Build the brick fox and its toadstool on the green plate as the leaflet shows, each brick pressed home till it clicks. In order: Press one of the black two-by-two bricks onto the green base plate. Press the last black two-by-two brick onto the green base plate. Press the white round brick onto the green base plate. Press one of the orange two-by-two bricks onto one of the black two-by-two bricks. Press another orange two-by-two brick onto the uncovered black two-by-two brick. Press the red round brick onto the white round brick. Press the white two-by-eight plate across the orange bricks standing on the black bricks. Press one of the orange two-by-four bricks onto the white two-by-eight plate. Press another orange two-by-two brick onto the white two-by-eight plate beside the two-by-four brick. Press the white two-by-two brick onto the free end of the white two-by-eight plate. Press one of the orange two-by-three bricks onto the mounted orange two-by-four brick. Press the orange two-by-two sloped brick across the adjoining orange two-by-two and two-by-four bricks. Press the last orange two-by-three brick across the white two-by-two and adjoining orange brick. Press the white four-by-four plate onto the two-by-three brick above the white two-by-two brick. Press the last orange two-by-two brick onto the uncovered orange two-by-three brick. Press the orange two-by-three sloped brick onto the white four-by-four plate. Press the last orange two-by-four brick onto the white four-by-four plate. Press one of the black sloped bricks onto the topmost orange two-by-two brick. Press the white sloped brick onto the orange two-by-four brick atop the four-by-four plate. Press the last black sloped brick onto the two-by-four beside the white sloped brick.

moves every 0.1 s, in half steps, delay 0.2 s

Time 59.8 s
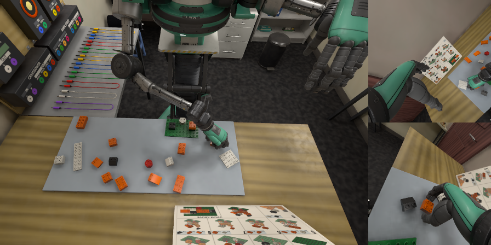C558 R540678335500600501592500462043t515517624i524576626m507575625r490541566l478539559e446619386 L571563326500600500528500596096t515512623i521394624m504394625r487393622l472396602e624570395

hold
R500500502t500505500i500494500m500495500
R500502502
Ri500494500m500495500
Rt500504500i500493500m500495500
Ri500494500m500495500
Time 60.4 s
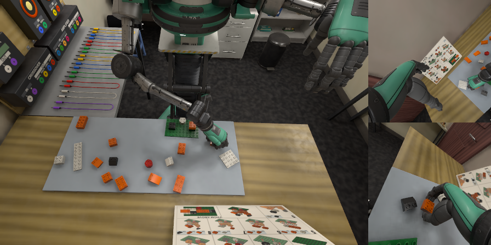C558 R540678335500600501592500461033t515522624i524570626m507570625r490541566l478539559e446619386 L571563326500600500528500596096t515512623i521394624m504394625r487393622l472396602e624570395

Rt500504500i500493499m500495500
R500498500t500501500i499497499m500499500
R500494500t501509498i499495498m500497498r500500499l501500499
R498476500t502519496i498492498m499493497r500500497l501500497
